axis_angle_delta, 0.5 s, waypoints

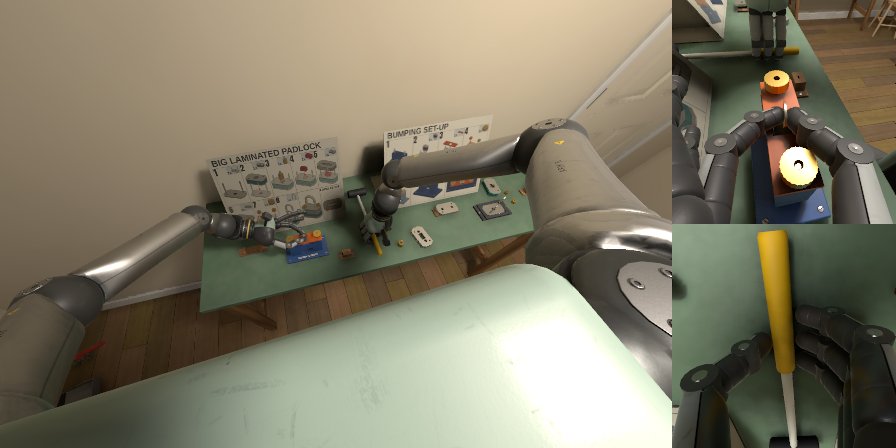R 463 -266 869, 5 0 -100, 3 100 0, 19, tips 0 -19 145, 23 18 146, 0 18 146, -23 17 147. L 486 -7 954, -23 -91 -34, -97 26 -4, 0, tips 0 9 145, 23 -82 143, 0 -6 147, -23 -82 143. Base. Head -16 58. Camera 121 -20 1600, 50 -15 -85, -28 -96 0

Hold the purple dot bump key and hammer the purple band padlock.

right position: 0.0 0.0 0.0; rotation: -0.94 -0.30 0.16 0.2; gripper: 0.0; thumb: 0.0 1.6 -0.6; index: 0.0 -0.8 -0.2; middle: 0.0 -0.9 -0.3; ring: 0.0 -1.0 -0.3
left position: 0.0 0.0 0.0; rotation: 0.68 0.72 -0.15 0.1; thumb: 0.0 -0.8 -0.4; index: 0.0 0.0 0.0; middle: 0.0 0.7 -0.4; ring: 0.0 0.0 0.0
base: 0.0 0.0 0.0
head: 0.1 -0.1
